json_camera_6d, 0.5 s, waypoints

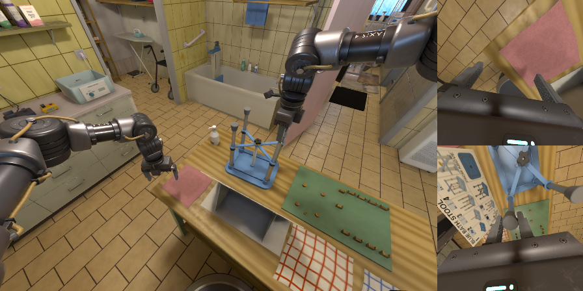R 231 -38 597, 4 73 69, 58 -58 57, 30. L -251 145 736, 0 71 70, 100 -3 3, 110. Base. Camera 729, 0 -71 -71
{"right": {"position": [0.231, -0.038, 0.597], "rotation": [-0.813, -0.377, 0.445, 0.581, -0.576, 0.574], "gripper": 0.030}, "left": {"position": [-0.251, 0.145, 0.736], "rotation": [-0.048, -0.703, 0.709, 0.999, -0.034, 0.034], "gripper": 0.110}, "base": [0.000, 0.000, 0.000]}

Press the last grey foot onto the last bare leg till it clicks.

{"right": {"position": [0.235, -0.033, 0.602], "rotation": [-0.813, -0.378, 0.443, 0.582, -0.578, 0.573], "gripper": 0.028}, "left": {"position": [-0.252, 0.145, 0.735], "rotation": [-0.048, -0.704, 0.709, 0.999, -0.034, 0.034], "gripper": 0.110}, "base": [0.000, 0.000, 0.000]}
